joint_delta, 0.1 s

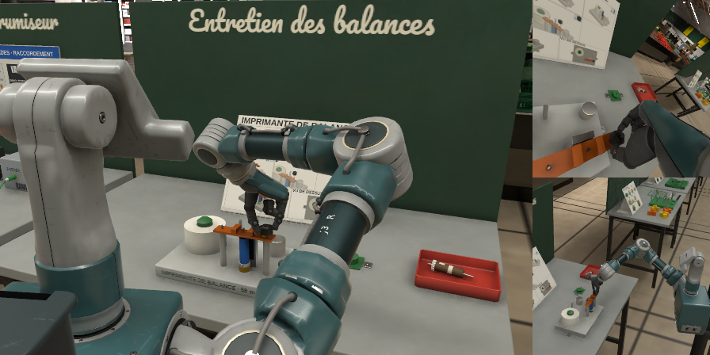R joints 120 26 -111 92 84 -101 119, 582 -119 146, 1 0 -100, 48 -88 0, 15, tips 14 26 124, 15 66 125, 7 45 63, -10 42 56, -22 42 51. Torso joints 560. Base. Camera -319 -221 572, 94 11 -33, 11 -99 0

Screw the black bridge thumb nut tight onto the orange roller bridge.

R503571520581437599329501t500500500i500502500m500499501r500499501l500500500 B500500500
